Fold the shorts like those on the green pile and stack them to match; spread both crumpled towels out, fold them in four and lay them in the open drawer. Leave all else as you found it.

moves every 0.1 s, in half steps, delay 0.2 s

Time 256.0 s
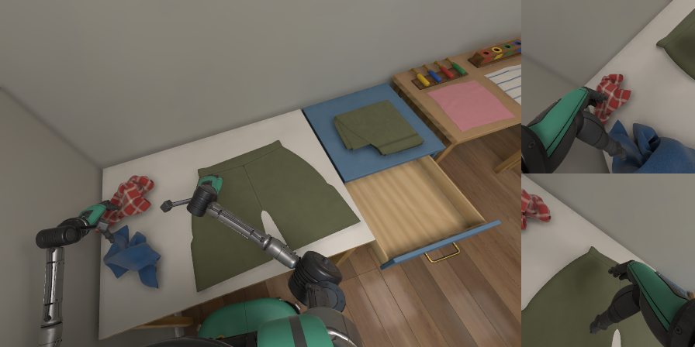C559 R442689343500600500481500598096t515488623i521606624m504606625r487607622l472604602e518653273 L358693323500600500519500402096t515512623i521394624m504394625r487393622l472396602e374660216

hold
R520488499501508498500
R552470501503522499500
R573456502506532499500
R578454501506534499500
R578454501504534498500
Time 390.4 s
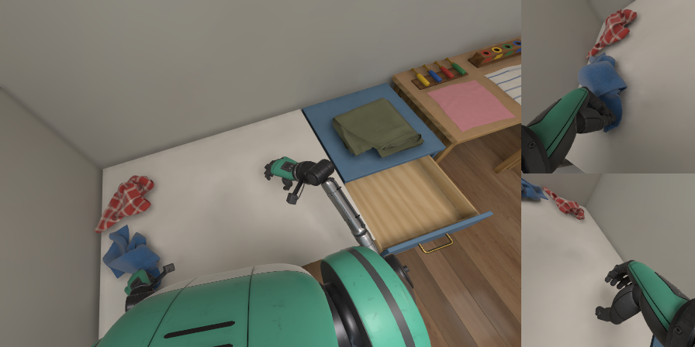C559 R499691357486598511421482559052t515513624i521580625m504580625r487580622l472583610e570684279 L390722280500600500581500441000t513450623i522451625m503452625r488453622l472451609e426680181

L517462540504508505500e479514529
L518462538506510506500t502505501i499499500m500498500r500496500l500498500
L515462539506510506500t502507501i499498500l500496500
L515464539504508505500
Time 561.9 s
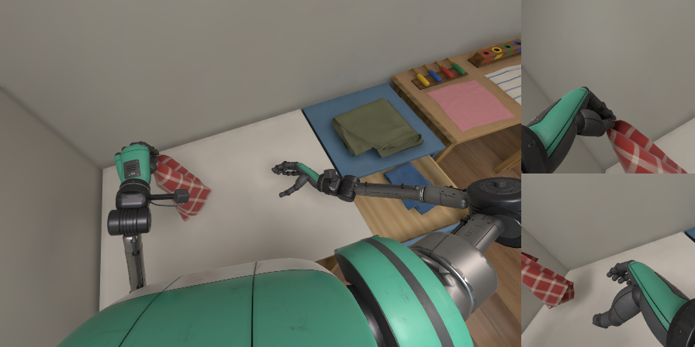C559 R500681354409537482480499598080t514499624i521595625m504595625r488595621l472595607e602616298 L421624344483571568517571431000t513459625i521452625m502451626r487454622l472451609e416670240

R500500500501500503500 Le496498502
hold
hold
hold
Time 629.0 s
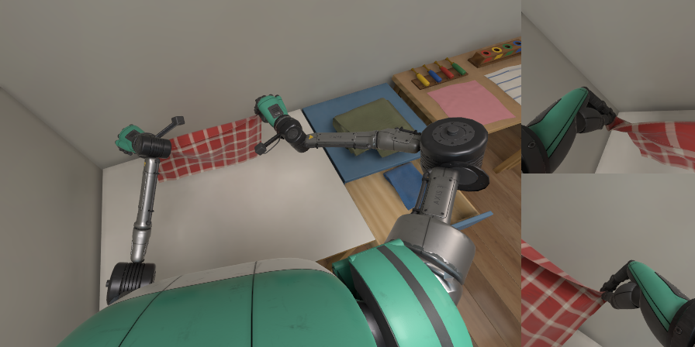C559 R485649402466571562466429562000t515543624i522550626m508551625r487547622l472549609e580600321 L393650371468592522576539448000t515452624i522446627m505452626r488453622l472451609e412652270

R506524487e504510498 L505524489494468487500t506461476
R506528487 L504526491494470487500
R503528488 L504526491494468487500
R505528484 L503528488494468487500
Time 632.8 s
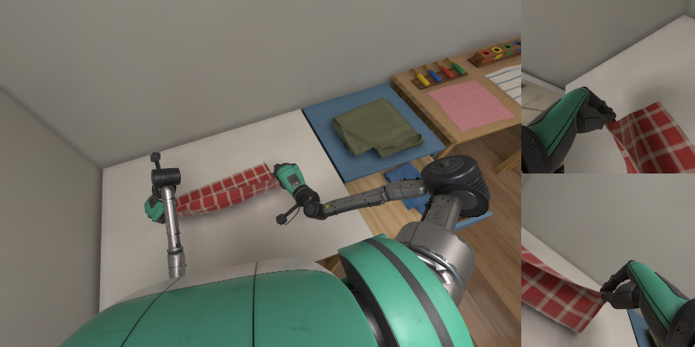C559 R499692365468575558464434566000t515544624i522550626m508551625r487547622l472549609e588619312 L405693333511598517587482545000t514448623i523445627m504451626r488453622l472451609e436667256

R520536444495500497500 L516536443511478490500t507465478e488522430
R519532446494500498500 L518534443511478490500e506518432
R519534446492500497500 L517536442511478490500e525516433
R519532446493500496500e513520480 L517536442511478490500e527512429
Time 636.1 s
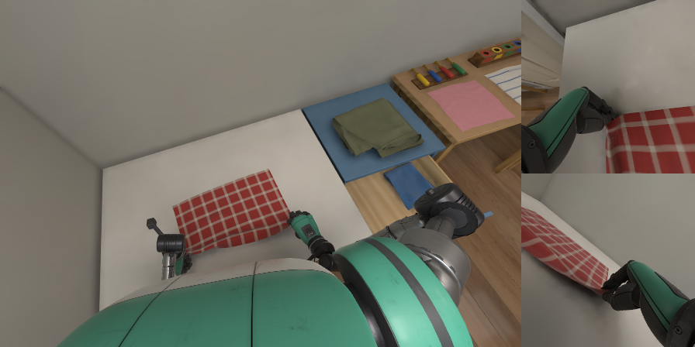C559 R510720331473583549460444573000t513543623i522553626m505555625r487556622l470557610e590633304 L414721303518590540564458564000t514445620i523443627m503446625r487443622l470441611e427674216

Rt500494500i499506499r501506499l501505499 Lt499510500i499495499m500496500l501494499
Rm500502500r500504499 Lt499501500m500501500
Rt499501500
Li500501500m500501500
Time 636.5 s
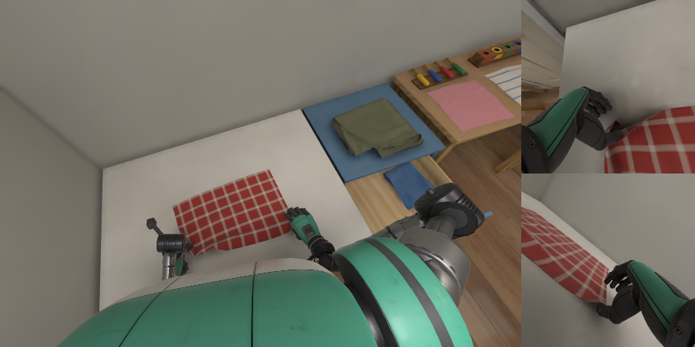C559 R510720331473583549460444573043t516517624i521576625m504575625r487573622l471575609e590633304 L414721303518590540564458564045t515484624i521424625m504423625r488425622l472424609e427674216

Rt500501500
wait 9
R503500488e507504490 L486498496e480496494
R508500477e515508481 L472498491e472494491
R511498472 L465498491
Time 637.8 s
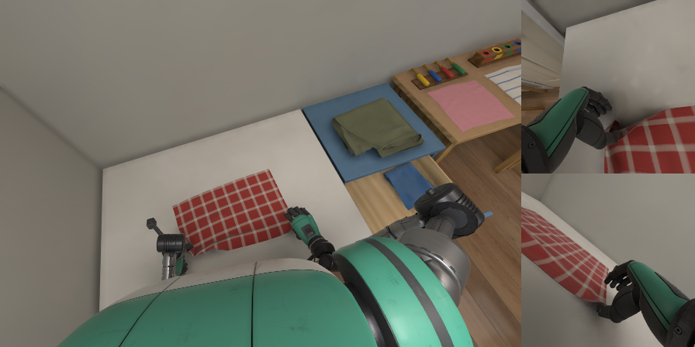C559 R510720331473583549460444573042t515519624i521576625m504575625r487575621l472577609e590633304 L414721303518590540564458564042t515482624i521425625m504425625r488424622l473422609e427674216

R511498472 L466498490
R511500472 L466498490
R512500474 L467496492501502503500
R508488488498500499500 L474488500498510503500
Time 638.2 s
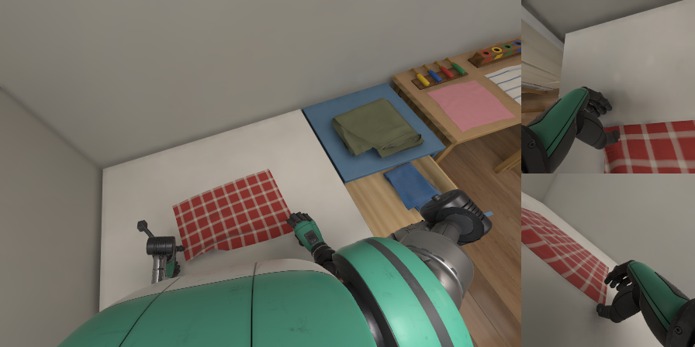C559 R512720325473583549460444573042t515519624i521576625m504575625r487575621l472577609e592634301 L406721301518590540564458564042t515482624i521425625m504425625r488424622l473422609e423674214

R503480499495500497500 L482480505495518504500
R499476504492500497500 L488476511495524504500
R499474504492500497500 L488476511495526504500
R499474504493500496500 L489476510494526506500
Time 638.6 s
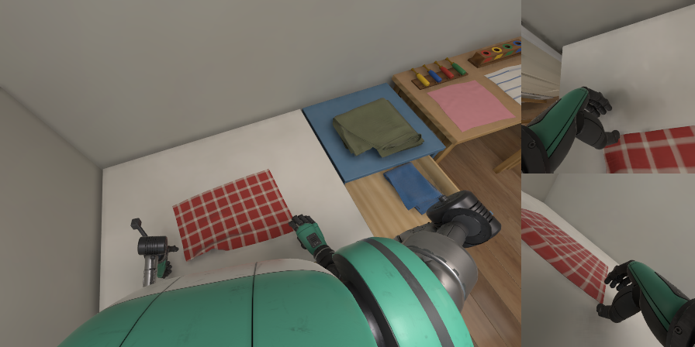C559 R513718323474584547459446574042t515519624i521576625m504575625r487575621l472577609e594632299 L401718301520591537571461559042t515482624i521425625m504425625r488424622l473422609e419673214

R501474506495500497500 L489476510494524506500
R501474506495500497500 L489476510494524506500e467490510
R499474504493500496500 L488476511494524506500e465488510
R498474506493500496500 L489478510495526504500
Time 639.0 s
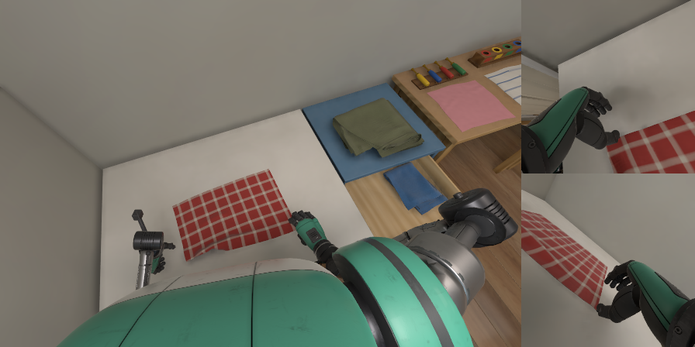C559 R514712324476587543458451577042t515519624i521576625m504575625r487575621l472577609e598627298 L399713303522593529582466546042t515482624i521425625m504425625r488424622l473422609e413671216

R499476509493500496500 L490478512495526504500
R491482521493500496500 L492482519494528506500
R483488537491500496500 L496486528495530508500
R478492545491498496500 L498490532496530509500
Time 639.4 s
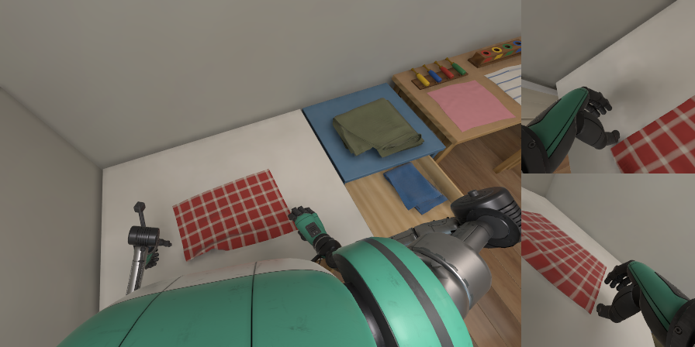C559 R513707325479590538457457579042t515519624i521576625m504575625r487575621l472577609e601623297 L397708305523595521591471531042t515482624i521425625m504425625r488424622l473422609e407669218

R478494545492498495500 L499492535497530508500
R478492545492498495500e485492523 L500492533496530507500
R479490546492500495500 L498490532496532507500
R479492546492500495500 L498490532496532509500
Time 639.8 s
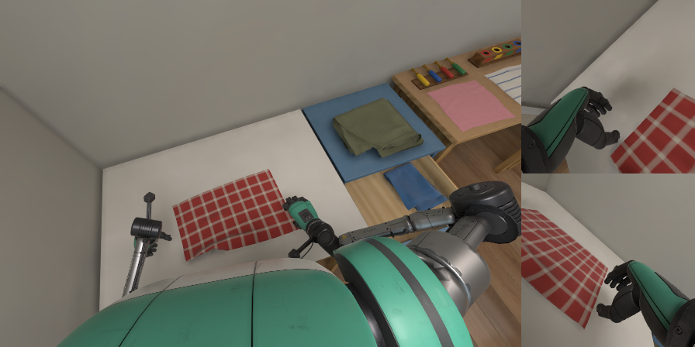C559 R509706334482593532455464581042t515519624i521576625m504575625r487575621l472577609e599621299 L396706312521597512597478510042t515482624i521425625m504425625r488424622l473422609e402667223

R478492545492498495500 L498492532496532509500
R478492545492498495500 L500492533497530508500
R479492546492498495500 L501490532497530508500
R479492543490498493500 L501490532496530507500
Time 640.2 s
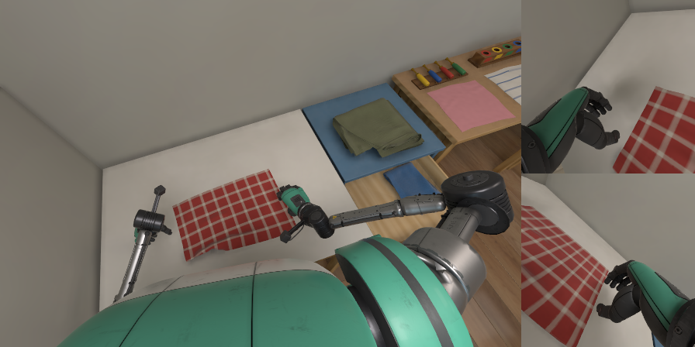C559 R505704344486596525452471583042t515519624i521576625m504575625r487575621l472577609e596620304 L396705319517599504598484487042t515482624i521425625m504425625r488424622l473422609e399664228

R478492545490500493500e473488530 L498492532495532508500
R478492545492500495500e470486531 L498490532496532509500
R478494545492498495500 L499492531497532508500
R480500542493500496500 L504500531499532504500
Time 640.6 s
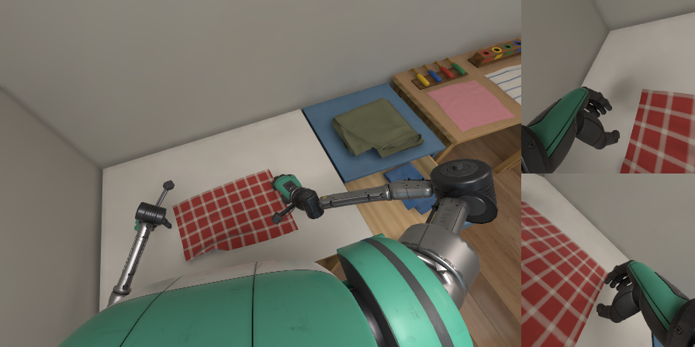C559 R500703353490598518451479585042t515519624i521576625m504575625r487575621l472577609e591618310 L396703326511599498593489465042t515482624i521425625m504425625r488424622l473422609e396662233

R481506540493500496500 L506508530502534501500
R481510540493500496500 L506510530502534501500
R481512540493500496500 L507512529502534501500
R481512540493500496500 L506512530504536501500e485488505
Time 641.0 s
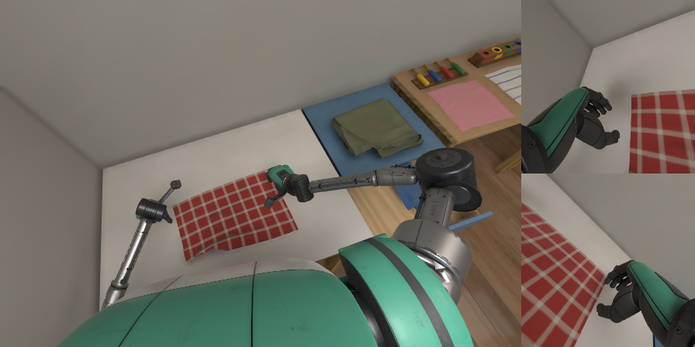C559 R496703362493599512450486585042t515519624i521576625m504575625r487575621l472577609e584616316 L396703332507600495582492444042t515482624i521425625m504425625r488424622l473422609e394660236

R481512540495500497500 L506510530504536501500
R479512539495500497500e455492525 L507510529502534501500
R479510539493500496500e453490524 L507512529502534501500
R480508542493500496500 L506512530502536501500
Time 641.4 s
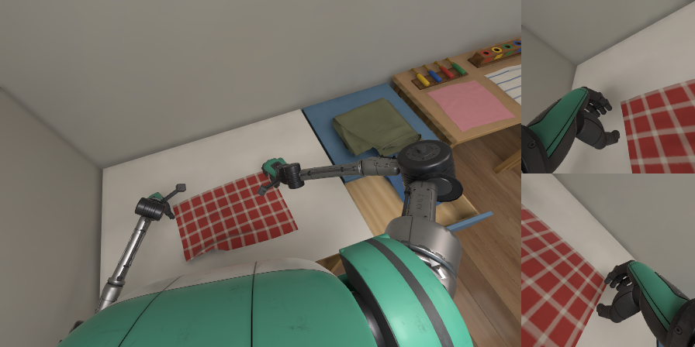C559 R492706370495600507449492586042t515519624i521576625m504575625r487575621l472577609e577616321 L398706339504600495565493424042t515482624i521425625m504425625r488424622l473422609e392658238

R481512540493500496500 L506512530504536501500
R481512540493500496500 L506512530504534501500
R481512540496500495500 L506512528502534501500
R481510540496500495500 L506510530502536501500
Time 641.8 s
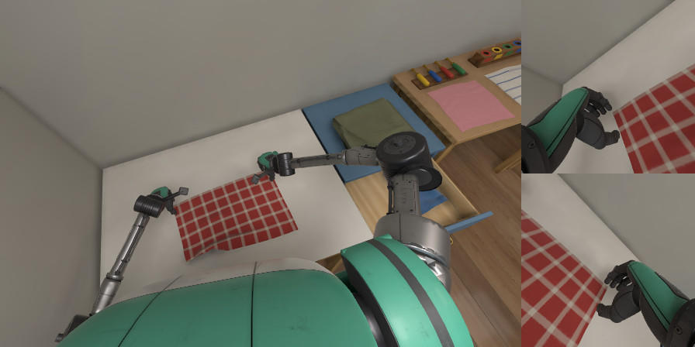C559 R488709379499600501449498586042t515519624i521576625m504575625r487575621l472577609e566615326 L399709345502600495542495410042t515482624i521425625m504425625r488424622l473422609e391656241

R480510537495500497500 L506510528503534499500
R489504524 L503504517503520499500
R497500508
L503500499
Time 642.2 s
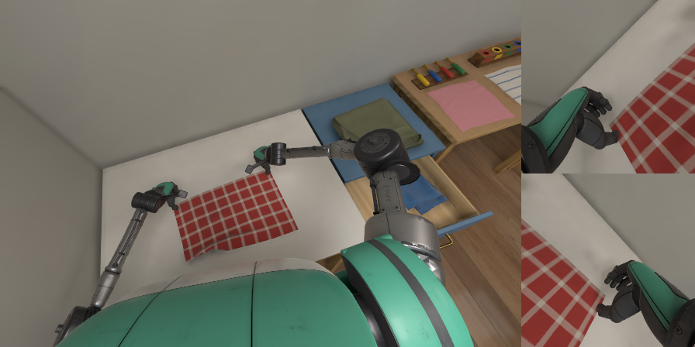C559 R484711387501600497449503586042t515519624i521576625m504575625r487575621l472577609e556615328 L400711351500600496519496402042t515482624i521425625m504425625r488424622l473422609e391654245

L501500498
R500504500 L500504500
R499520502498502499500e484506502 L498520503500492500500
R499536502498504499500 L497540508500484500500
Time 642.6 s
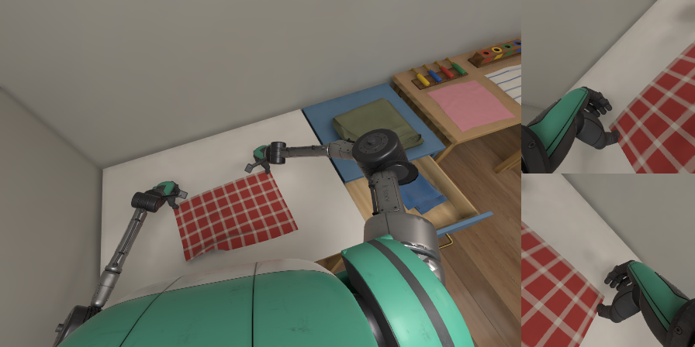C559 R484711387501600497449503586042t515519624i521576625m504575625r487575621l472577609e555615329 L401711352500600497518497402042t515482624i521425625m504425625r488424622l473422609e391654245

R498544503500506500500 L497548508500482500500
R499544502 L497546508500484500500
R499534502 L498534506500488500500
R500522500 L499522504
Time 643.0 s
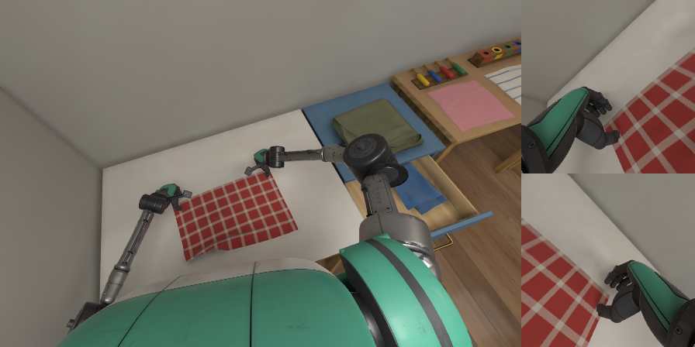C559 R483719388501600497452504587042t515519624i521576625m504575625r487575621l472577609e551619328 L400719353501600496528496404042t515482624i521425625m504425625r488424622l473422609e394657247

R498516499 L499514502
R500512500 L498514499
R500508500
R501504498500502500500
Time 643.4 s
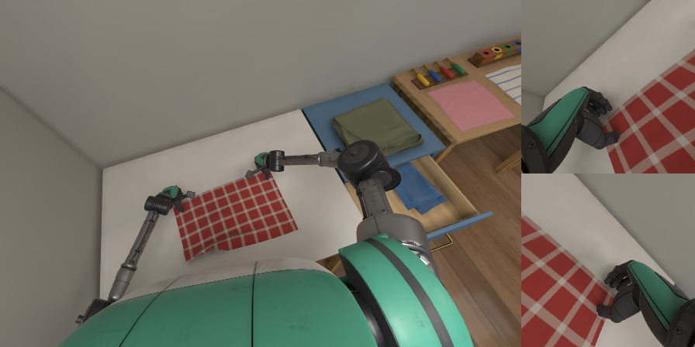C559 R483724388501600497452504587042t515519624i521576625m504575625r487575621l472577609e549623328 L400724354501600497532496405042t515482624i521425625m504425625r488424622l473422609e397658249

hold
hold
R504506498504500501500t500503500i500498500m500498500r500497500l501496500 L500504500505500503500t500497500i500503500m500503500r500503500l500503500
R502506497509500504500t500505500i500496500m500496500r500495500l501494500 L500506500509500504500t500495500i500505500m500505500r500505500l500505500
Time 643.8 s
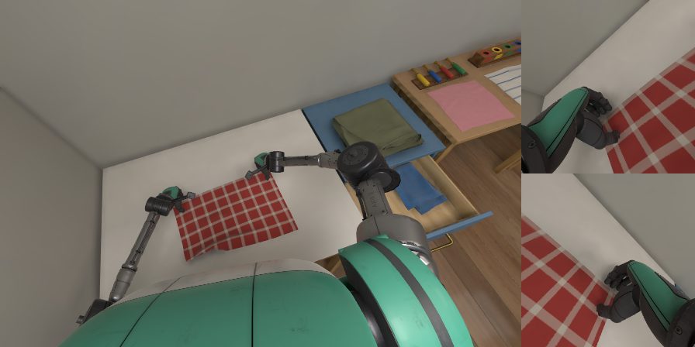C559 R483724388501600497452503588041t515519624i521575625m504575625r487575621l472577609e548624327 L400725354501600497532497405042t515482624i521425625m504425625r488424622l473422609e398658249

Rt500505500m500496500r500495500l500494500 L501506498508500503500t500495500i500505500m500505500r500505500l500505500
Rt500505500i500496500m500496500r500495500l500495500 Lt500495500i500505500m500505500r500505500l500505500
Rt500505500i500496500m500496500r500495500l500495500 Lt500495500i500505500m500505500r500505500l500505500
R501506503t500505500m500496500r500495500l500495500 Lt501495500i500505500m500505500r500505500l500505500
